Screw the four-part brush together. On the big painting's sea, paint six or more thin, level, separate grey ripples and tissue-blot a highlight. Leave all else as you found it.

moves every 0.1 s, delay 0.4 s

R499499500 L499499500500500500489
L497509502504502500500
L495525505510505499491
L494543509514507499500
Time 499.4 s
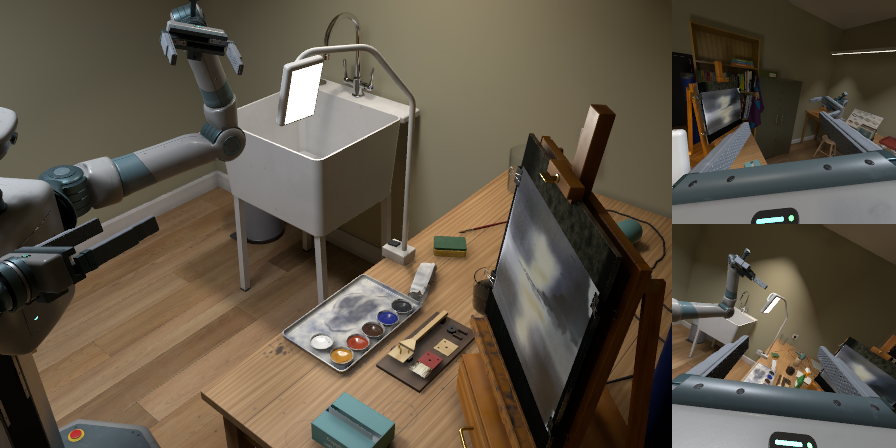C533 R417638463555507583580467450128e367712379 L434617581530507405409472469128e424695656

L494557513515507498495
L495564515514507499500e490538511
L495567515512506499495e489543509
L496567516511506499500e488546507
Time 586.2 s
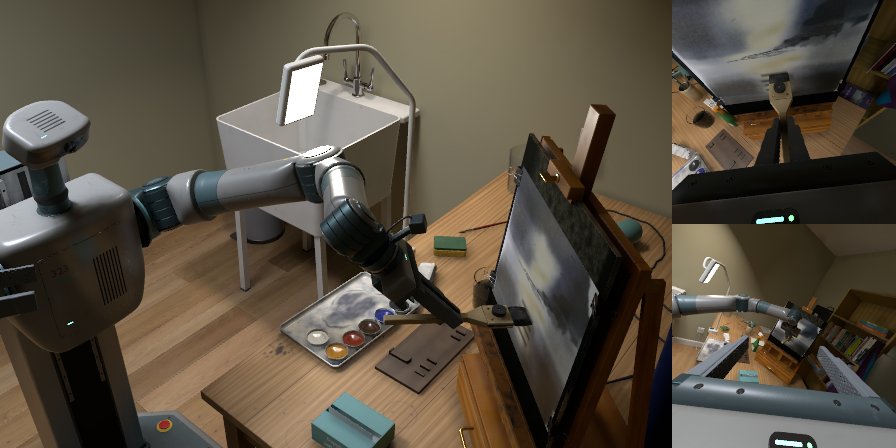C533 R396638425592507540540467414128e308711382 L549688460568573503505500400013e493660541

L507501484
L507499493
L504499493
L502499489
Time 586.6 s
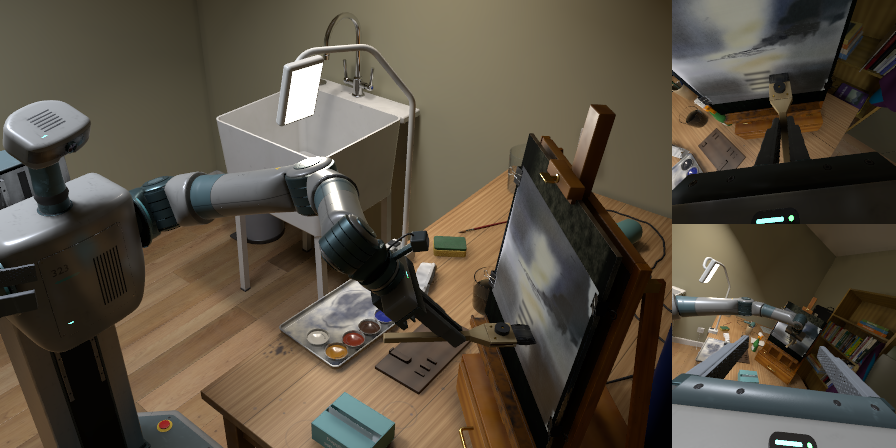C533 R396638425592507540540467414128e308711383 L548689449568573503505500400013e487660528

L502500486
L498500489
L495501495
L494507500
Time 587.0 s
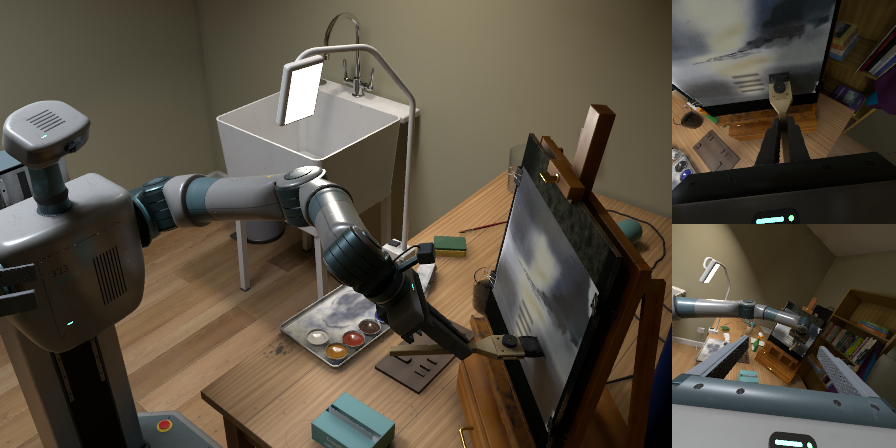C533 R396638426592507540540467415128e308711382 L550690443568573503505500400013e484661521

L495512504
L500512504
L505507504
L505503508
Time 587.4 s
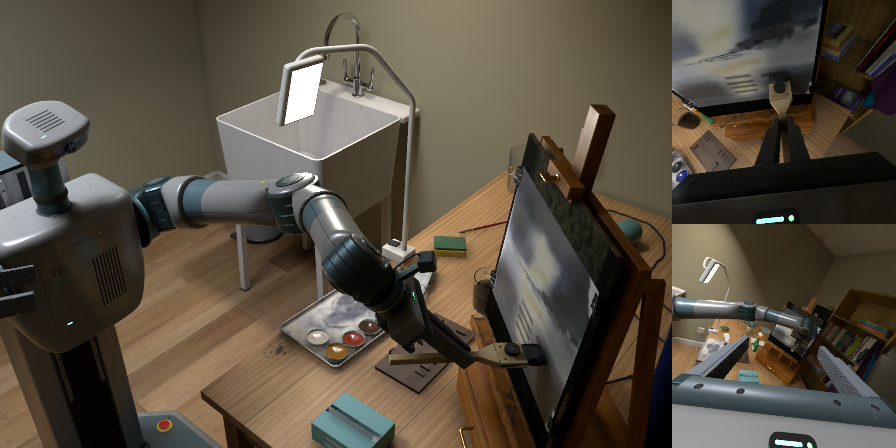C533 R396638425592507540540467414128e308711382 L550690439568573503505500400013e481662517

L502500513
L501499517
L500499518
L497499515
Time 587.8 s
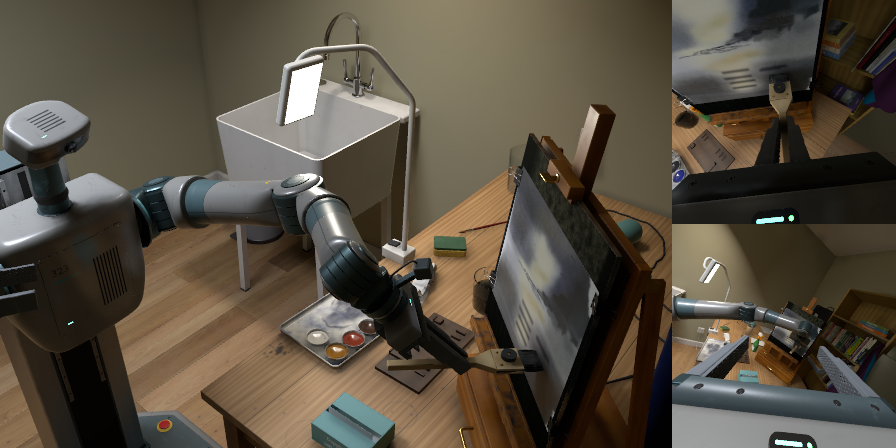C533 R396638426592507540540467414128e308711382 L549694440568573503504500400013e483663519

L494500509
L493507501
L495513495
L500513496
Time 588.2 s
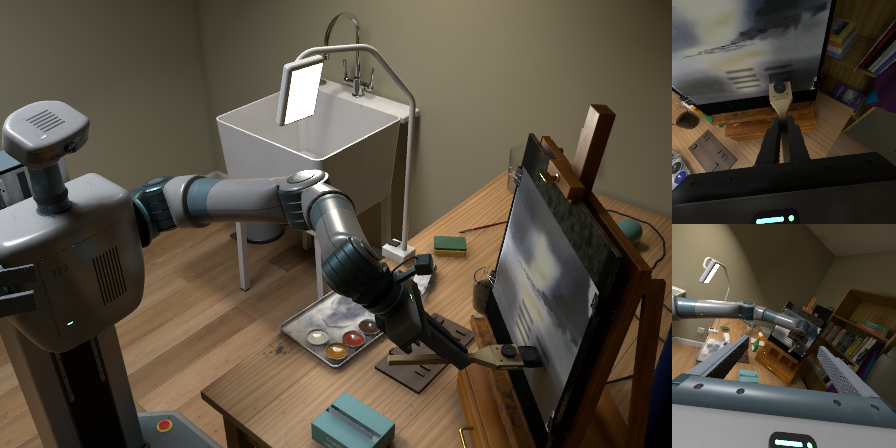C533 R396638425592507540540467414128e308711382 L550694443568573502504500400013e486663523

L505508498
L506502497
L504500494
L502499490
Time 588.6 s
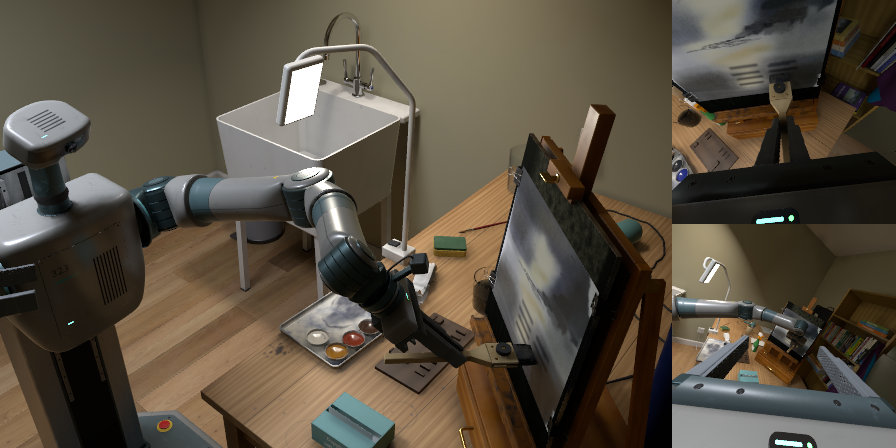C533 R396638426591507540540467414128e308711382 L548696444568573503505500400013e487664525

L501499489
L498499491
L495500496
L494506501
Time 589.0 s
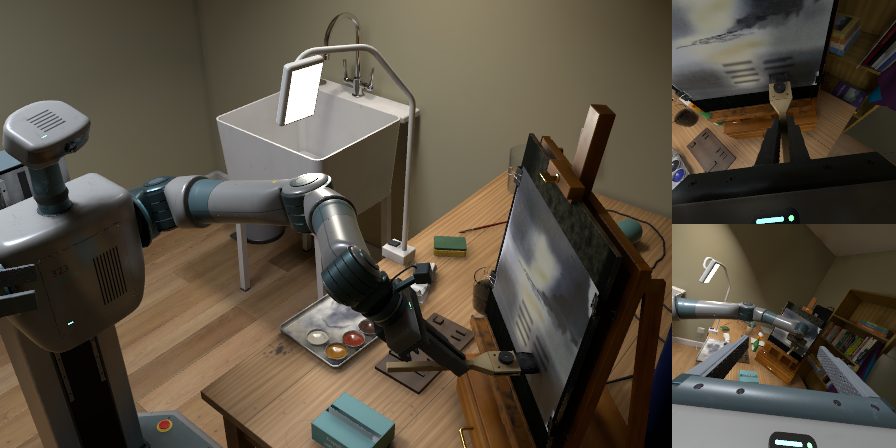C533 R396638426592507540540467414128e308711382 L549698443568573503505500400013e486665522

L495513505
L500512505
L505508505
L505503507
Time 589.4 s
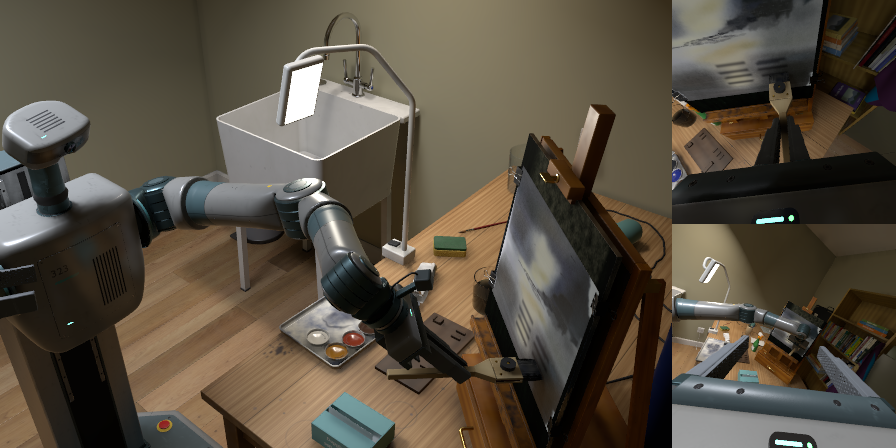C533 R396638425592507540540467414128e308711382 L549698439568573503505500400013e484666519

L502501512
L500499516
L500499517
L497499513
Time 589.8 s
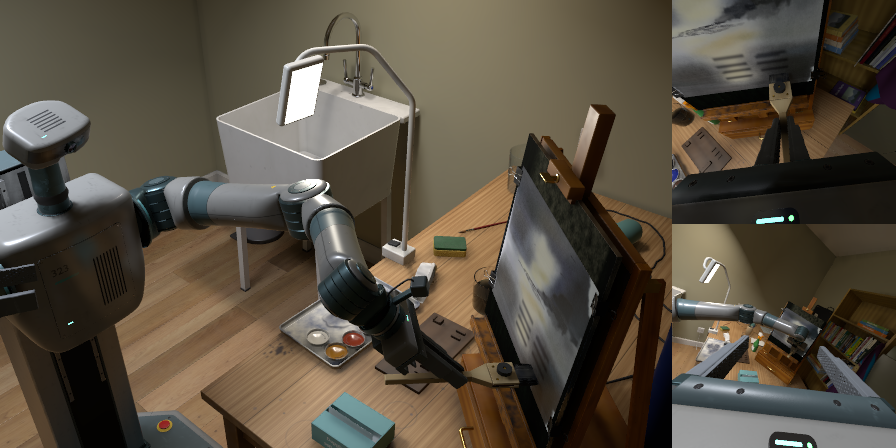C533 R396638426591507540540467414128e308711382 L549702440569573503504500400013e486668520

L492498509
L483492511
L474484514
L469478518
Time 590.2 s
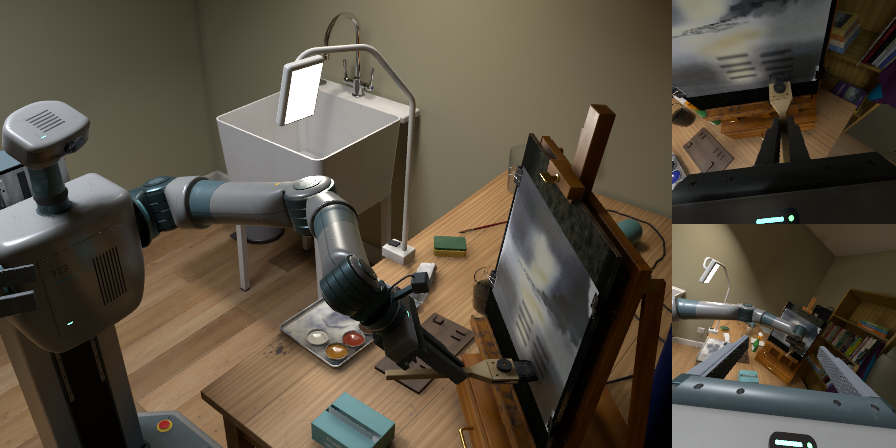C533 R396638425592507540540467414128e308711382 L549702443568573502504500400013e488668525

L469478519
L478484515
L487492509
L496497504
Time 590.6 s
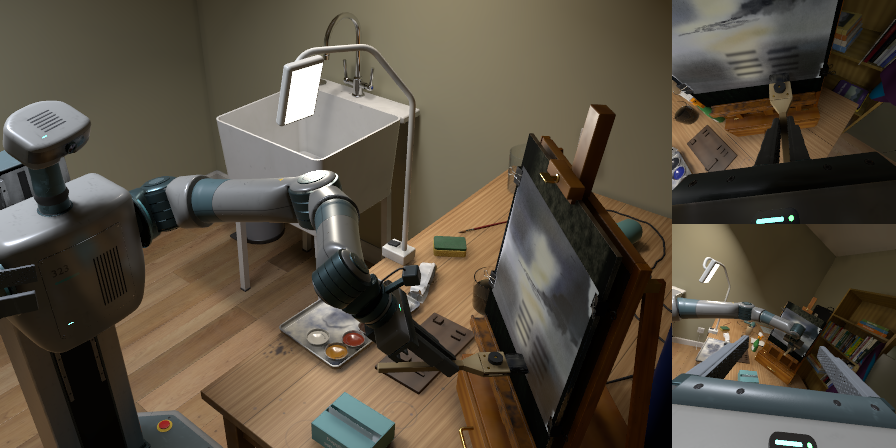C533 R396638425591507540540467414128e308711382 L545700446569573503504500400013e490666529

hold
hold
hold
hold
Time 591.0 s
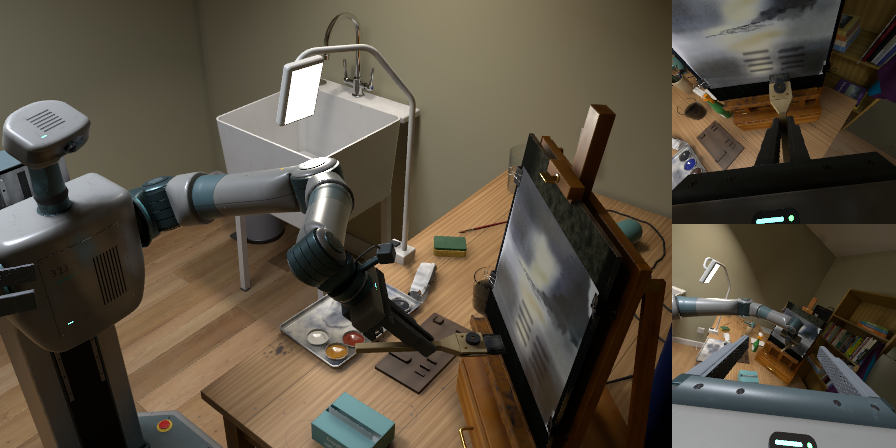C533 R396638426591507540540467414128e308711382 L537695451569573503504500400013e491662533

hold
hold
L499498501
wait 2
L494503499500510502500
L488508497500520503500
L486516497500529504500e519511536
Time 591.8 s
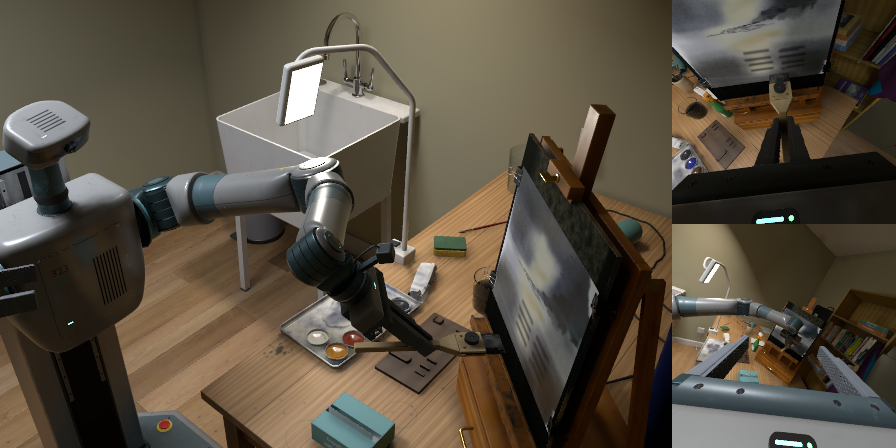C533 R396638425592507540540467414128e308711382 L536695451568573503504500400013e491662533

L487522498500532504500e520515540
L491528500501532504500
L493533503501532504500
L496538509501533503500
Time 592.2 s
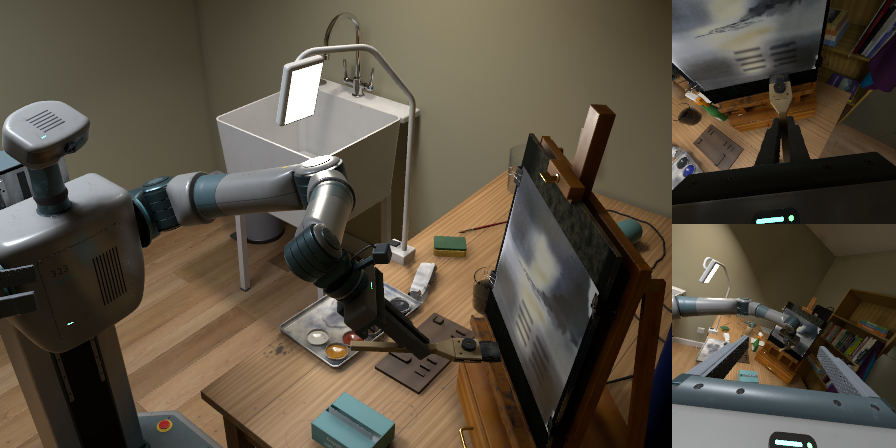C533 R396638425591507540540467414128e308711382 L534696450567574494491500400013e492663536

L499542515501533503500
L502545523501533502500
L504546530500533502500
L506547538500533501500
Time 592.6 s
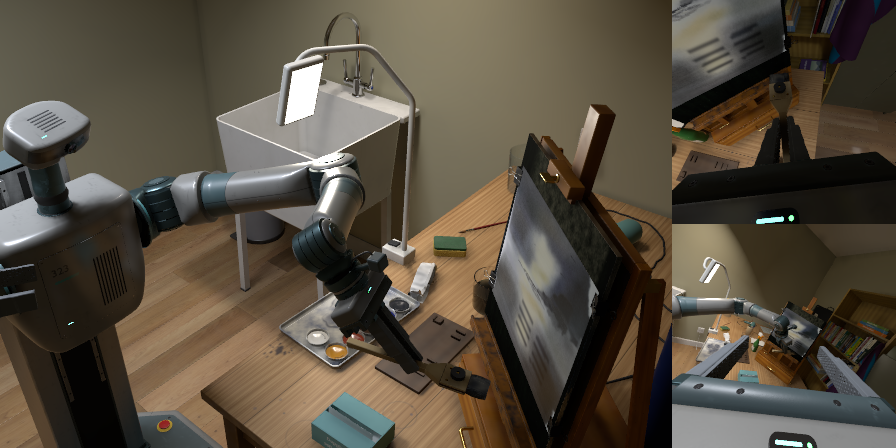C533 R396638425591507540540467414128e308711382 L531706450557577472456500410013e499668550

L507547545500533501500e503534572
L509546552500532500500
L511544556499531500500
L511542560499530500500
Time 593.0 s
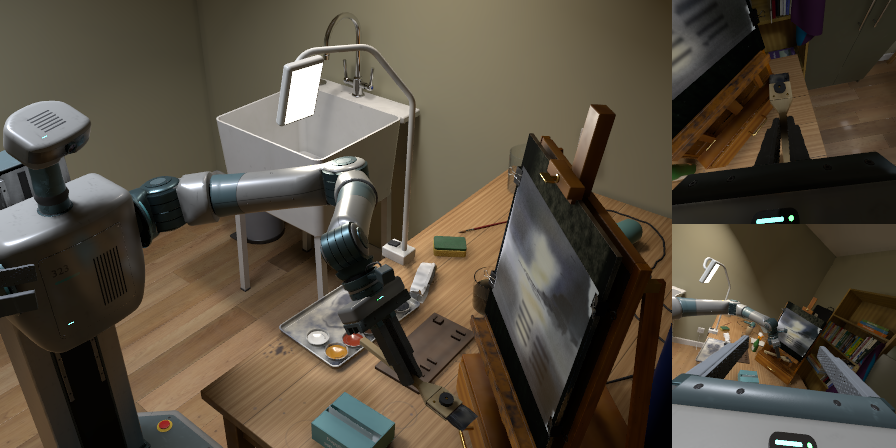C533 R396638426591507540540467414128e308711382 L532721457541579454425500433013e505680569

L512539563499528500500
L512536565499528499500
L512533566498527499500
L512531567498527499500
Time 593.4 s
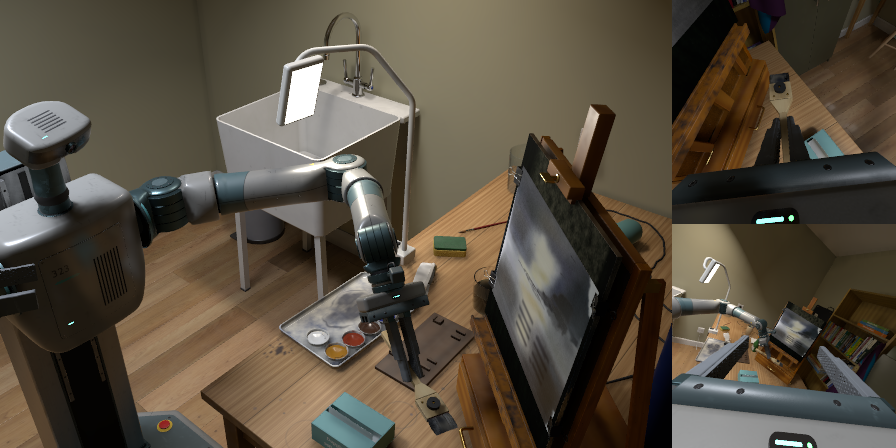C533 R396638426591507540540467414128e308712382 L535737474521579442406500465013e506692593

L512529569498526500500
L511528570497527500500
L511526571497527500500
L510525571496528500500
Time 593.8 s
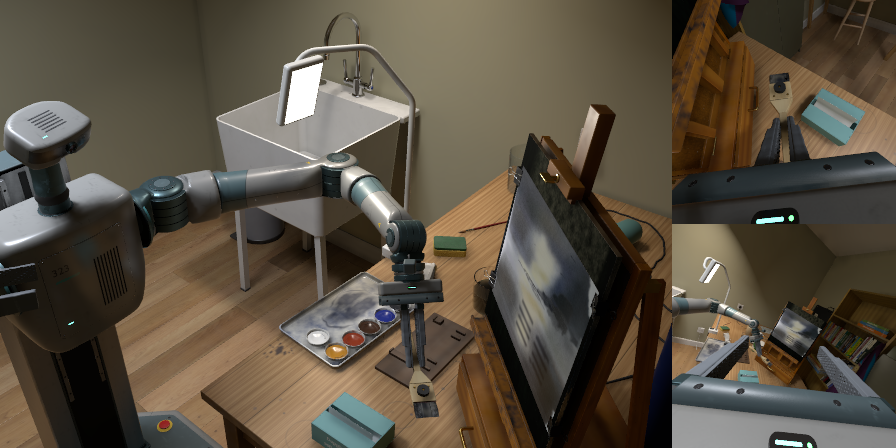C533 R396638426591507540540467415128e308712382 L540749495502578437400500496013e501700612

L510524571496529501500e502509494
L508523569496531502500
L507522565496531502500
L505521555497525501500
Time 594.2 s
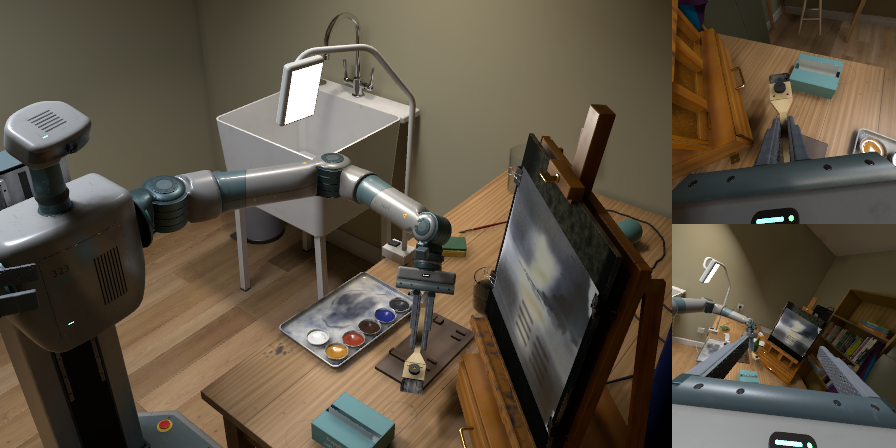C533 R396638426591507540540467414128e308712382 L544759519482576437404500526013e497705622

L504520543498517501500
L501515527
L500508514501504500500
hold
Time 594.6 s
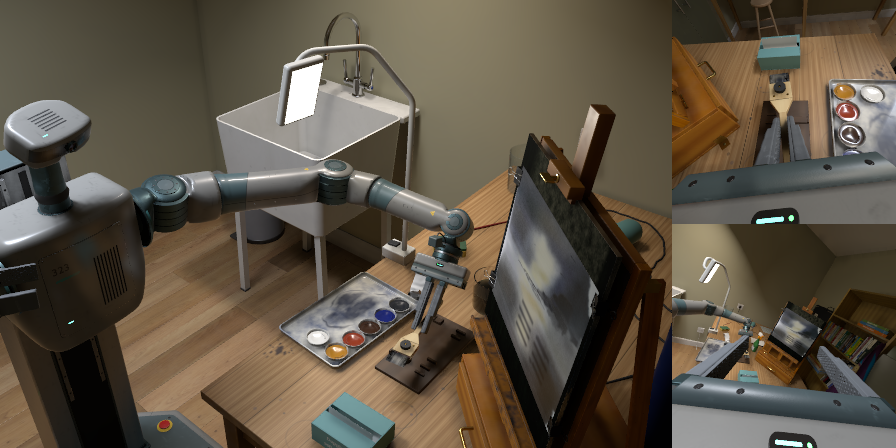C533 R396638426592507540540467414128e308712383 L548767541460571443418500557013e498709619

hold
hold
hold
hold
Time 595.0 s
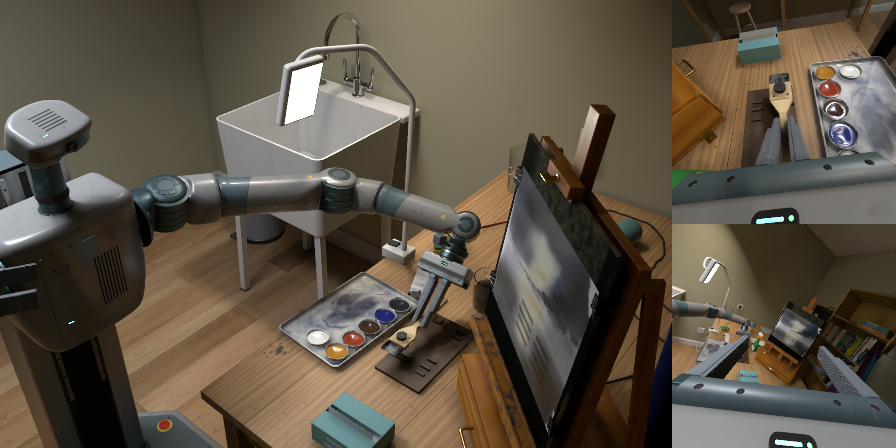C533 R396638426592507540540467415128e308711383 L549772550454571446424500565013e500712614

hold
L498498498
hold
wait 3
L499509500
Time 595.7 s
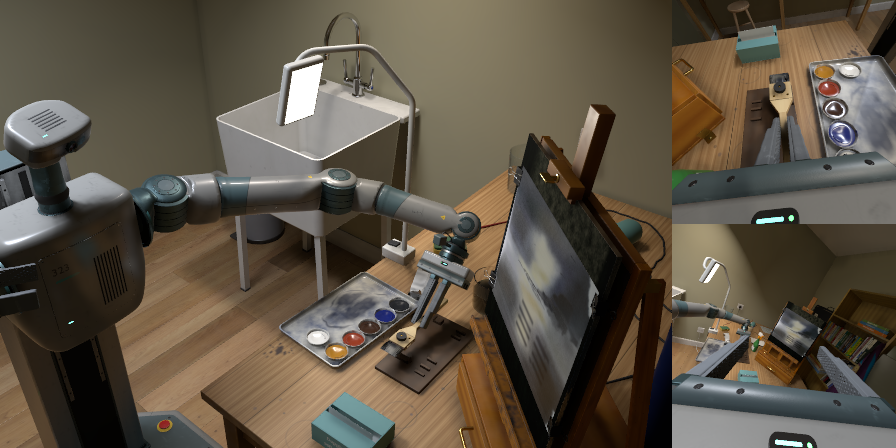C533 R396638426592507540540467414128e308711382 L549772550454571447425500566013e500712613

L499519500
L499523500
L499520500
L499514500
L498510500
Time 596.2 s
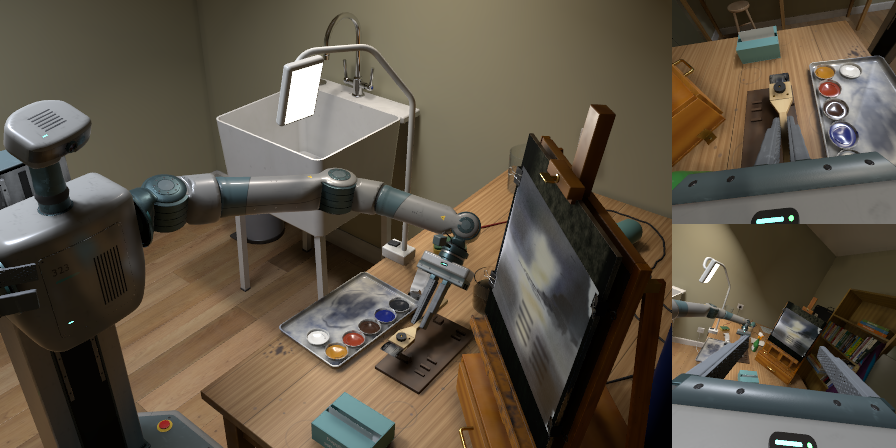C533 R396638426592507540540467414128e308711383 L549772550454571447425500566013e500712613

L499505500
L499502500500500500523
hold
hold
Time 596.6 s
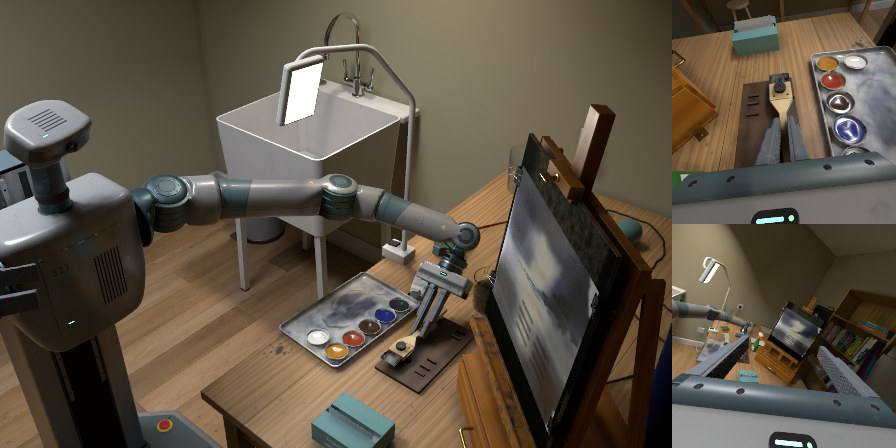C533 R396638426591507540540467414128e308711383 L549780550453571447425500566013e500715611

hold
hold
hold
L500486502
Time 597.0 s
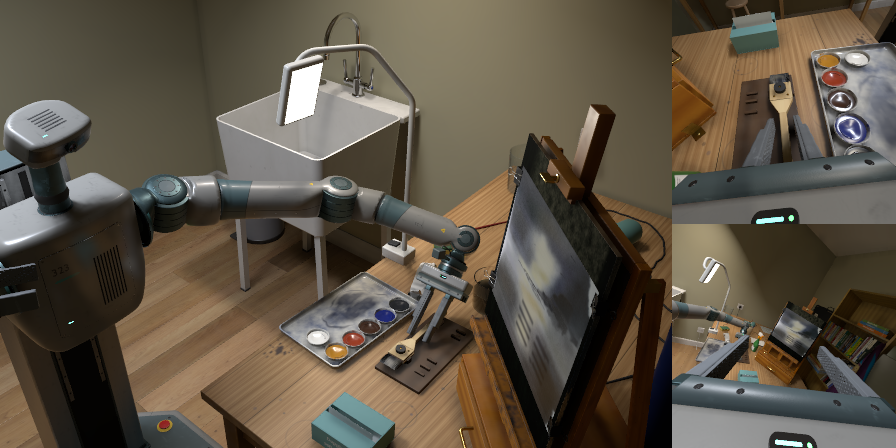C533 R396638426592507540540467414128e308711382 L549782550453571447425500566036e501716610

L502473504500499500500
L504463503501491499500
L504463502503482498500
L503467500504474497500
L503470500504470497500
L502474499503468498500
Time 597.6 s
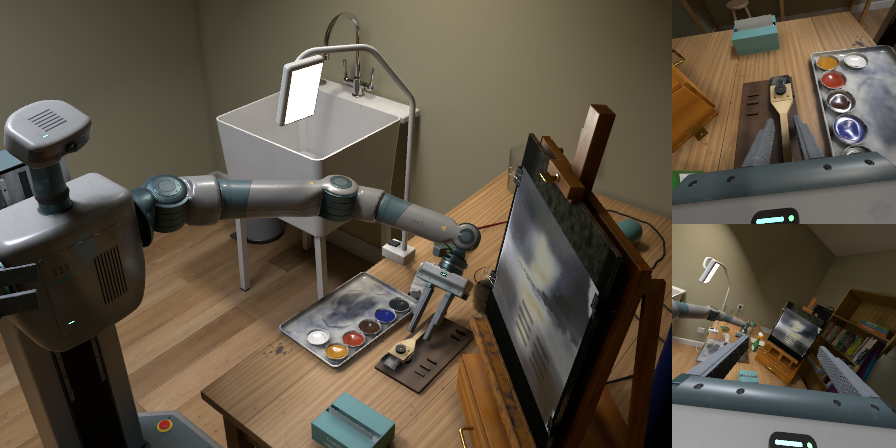C533 R396638426592507540540467414128e308711382 L550778550453571447425500566036e501715611

L502477500503467499500
L501480502503467499500
L500482505503467499506
L500485508502467500500
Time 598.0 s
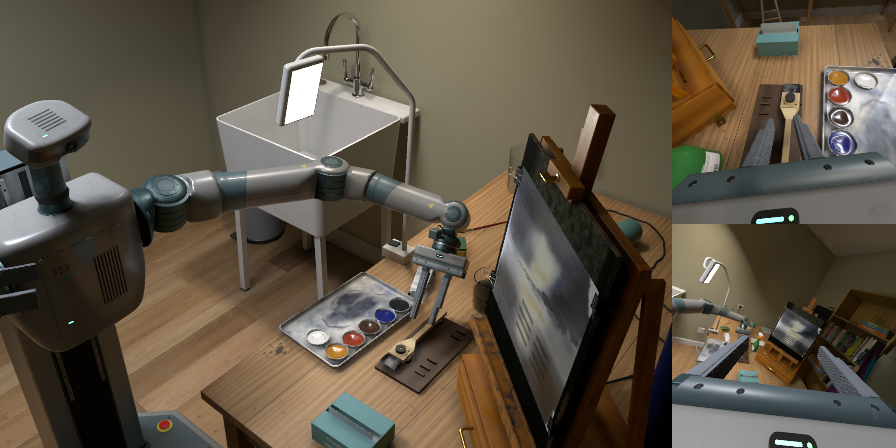C533 R396638426591507540540467415128e308712383 L551768550470574441411500545036e495708627

L500487511501467500506
L500489514501467500500
L500490516501467500507
L500491518500467500500
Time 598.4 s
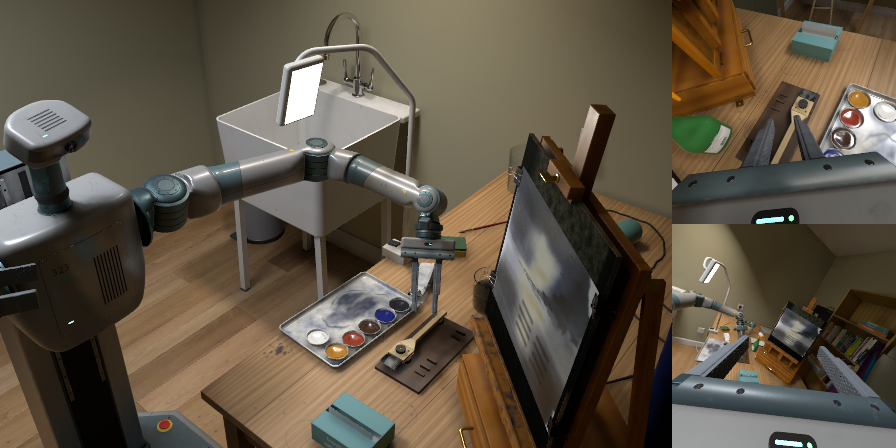C533 R396638426591507540540467415128e308712383 L552761551494578437400500509042e486702642

L500492521500467500506
L500494524499467500500
L500495526499467500506
L501496529499467500500e486497513
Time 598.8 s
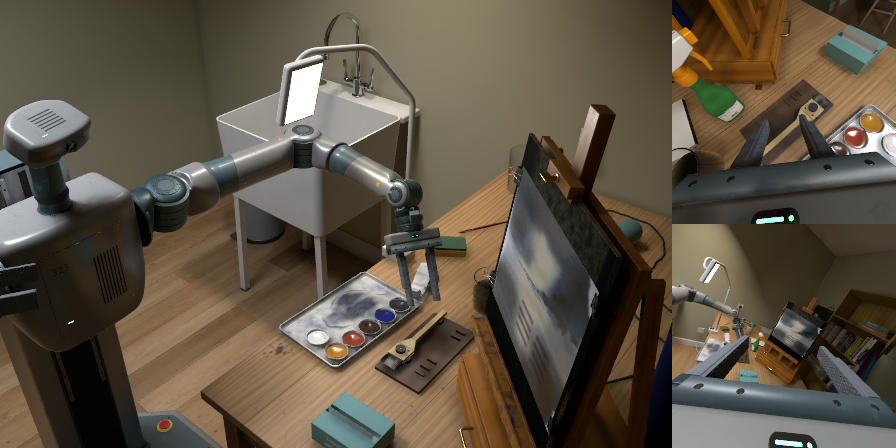C533 R396638426591507540540467415128e308712382 L552757555518579441404500471055e477698652

L501497531499467500506
L501498532499467499500
L501498534499466498506
L501500534499466498500
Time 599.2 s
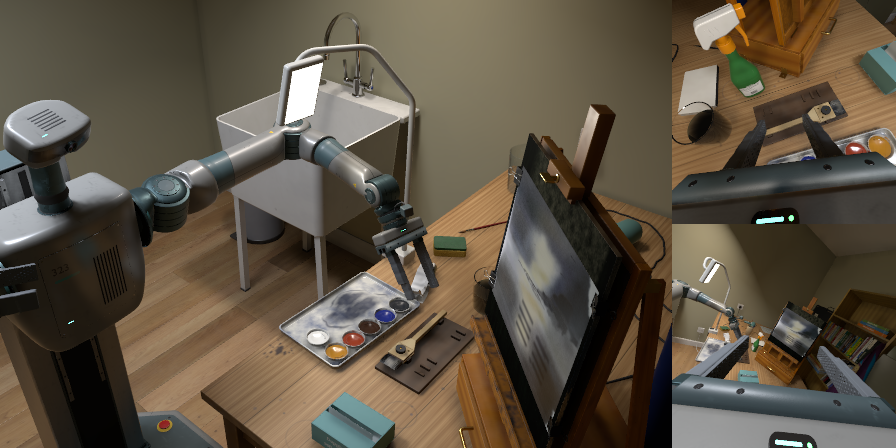C533 R396638426591507540540467415128e308712382 L553756563539579452422500437067e470695659

L501500535499466498506
L501501536499467497500
L501501535499467497503
L500502535500467496500
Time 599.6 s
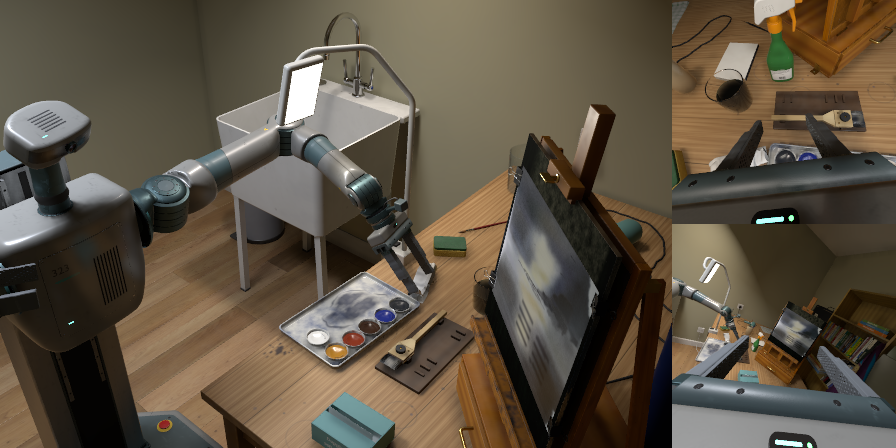C533 R396638426591507540540467415128e308712382 L554755573554578469451500413079e466694662

L500502533500467496500
L500502531501467496500
L499503529501467496500
L498503527502467496500
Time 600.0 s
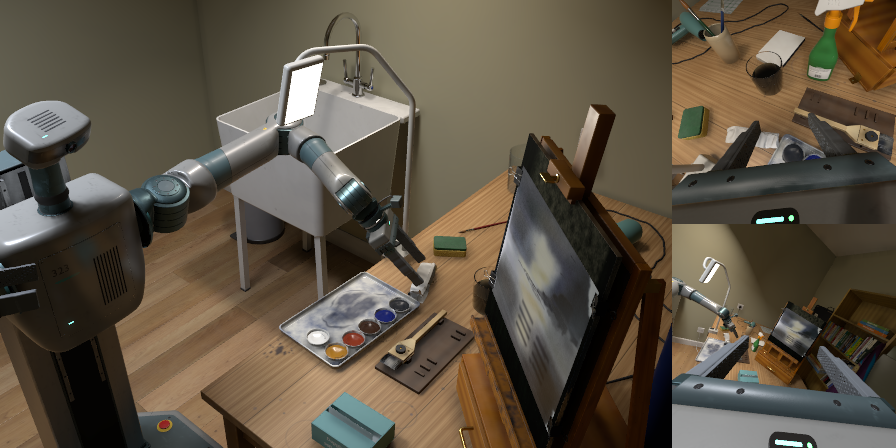C533 R396638426591507540540467414128e308712382 L554756585564576491487500401088e466694662

L498504524502467496500
L497504521503467495500
L497505517503468496500
L496504511503477497500e523509476
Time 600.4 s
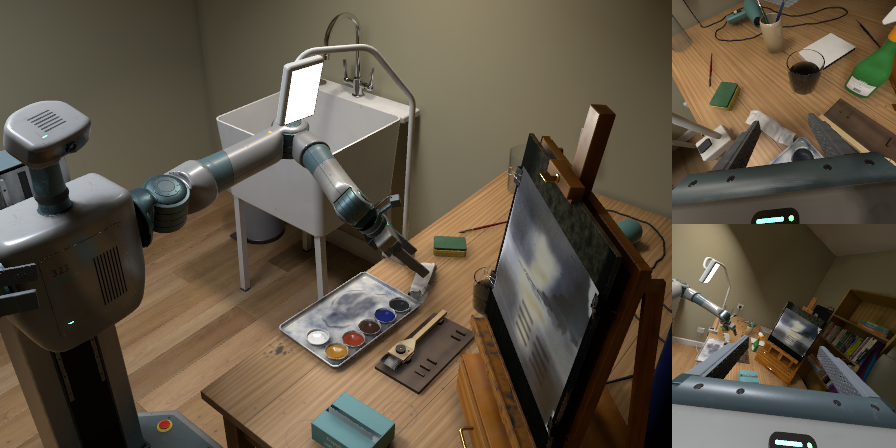C533 R396638426592507540540467414128e308712382 L555757595566573517525500403088e470696659

hold
L498499503
hold
hold
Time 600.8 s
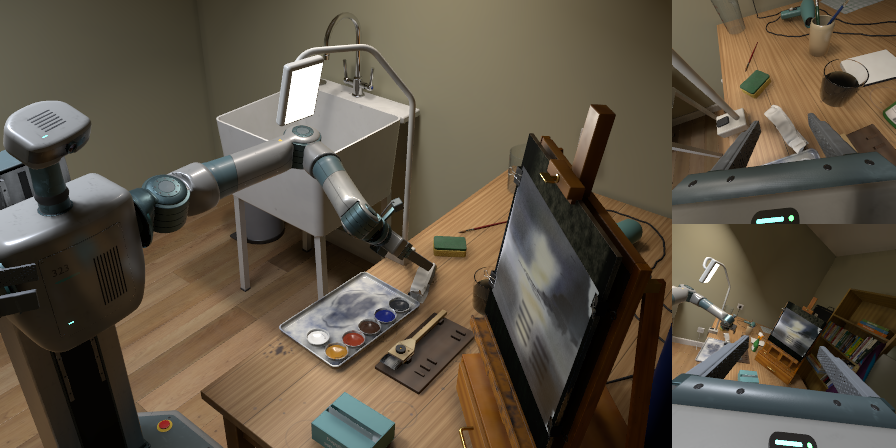C533 R396638426592507540540467414128e308712382 L554759603558570542559500419088e479700651

hold
hold
L505513503
L510527506
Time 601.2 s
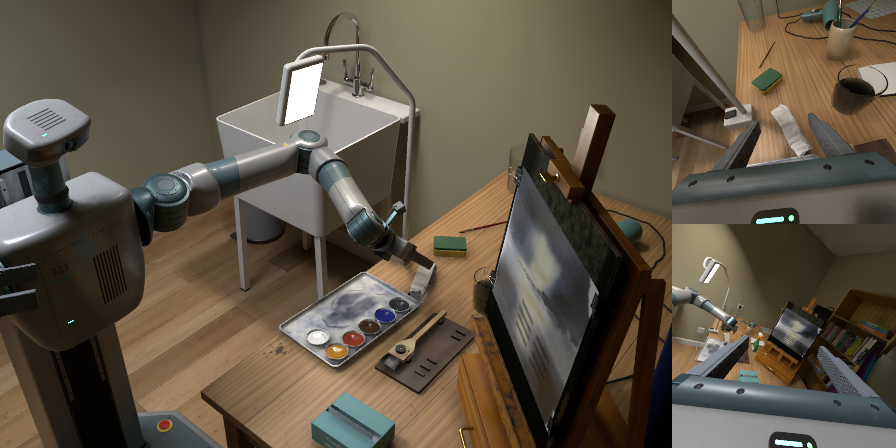C533 R396638426592507540540467414128e308712383 L554759604554568549567500426088e482701647

L513537509
L513538509
L510537509
L509534509
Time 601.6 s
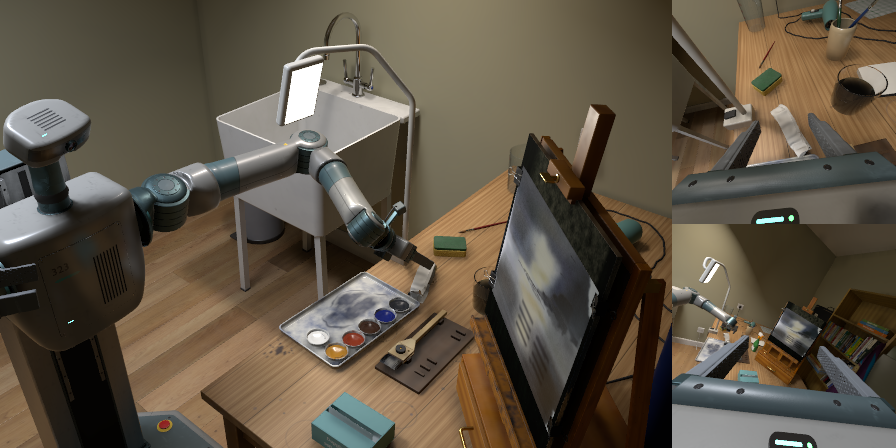C533 R396638426592507540540467414128e308712383 L554760604554568549567500426088e482701647

L507528507
L504521506
L502511503
hold
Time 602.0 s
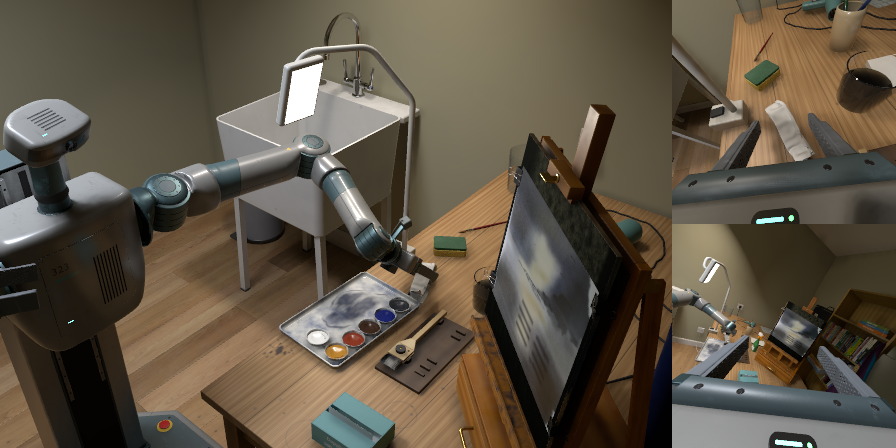C533 R396638426592507540540467414128e308712383 L559773607554568549567500426088e483704646

L500500500
L499499500500500500460
L499499500500500500460
L499499500500500500460
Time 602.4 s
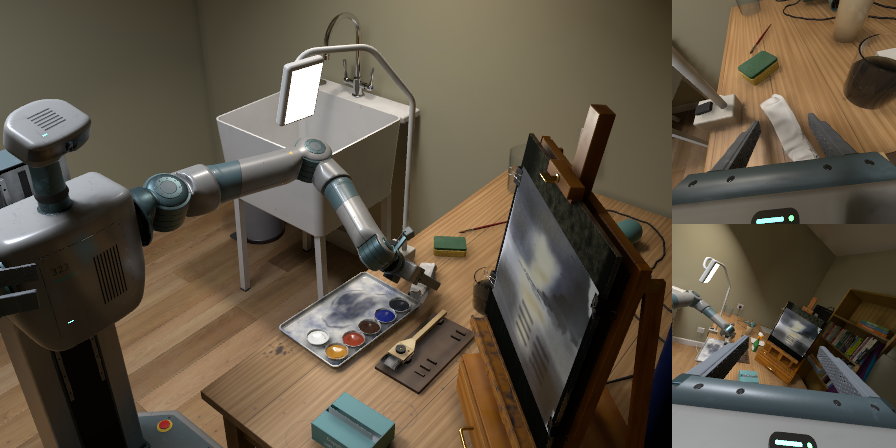C533 R396638426592507540540467414128e308711383 L561781609554568549567500426088e483706645

L499499500500500500460
L499499500500500500490
L499499501500500500492
L499498501500500500492
